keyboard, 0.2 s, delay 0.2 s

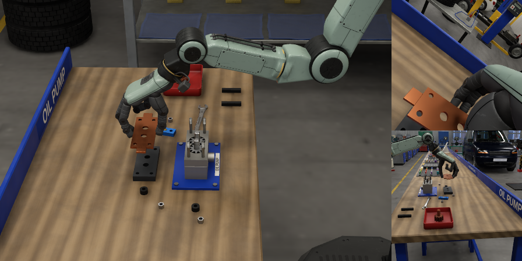R -146 925 1393, 0 100 0, -100 0 5, 53, tips 19 19 148, 31 91 150, 8 92 150, -13 51 67. Base. Camera 1859, -1 56 83, 100 2 0

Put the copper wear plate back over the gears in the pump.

> d38 r7 s2 x15
